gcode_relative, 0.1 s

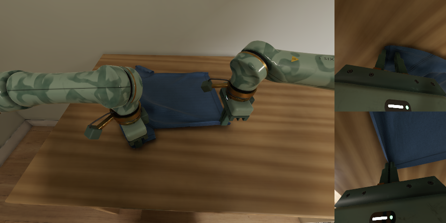R 506 -170 824, -1 0 -100, 100 6 -1, 2. L 427 109 814, -1 0 -100, 85 53 -1, 24. Base. Head 3 50. Camera 221 4 1201, 64 3 -77, 5 -100 0

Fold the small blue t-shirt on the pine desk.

T1 G91 G1 X0.0 Y0.0 Z0.0 A0.0 B0.0 C0.0 S0.3
T2 G91 G1 X0.0 Y0.0 Z0.0 A0.0 B0.0 C0.0 S15.0
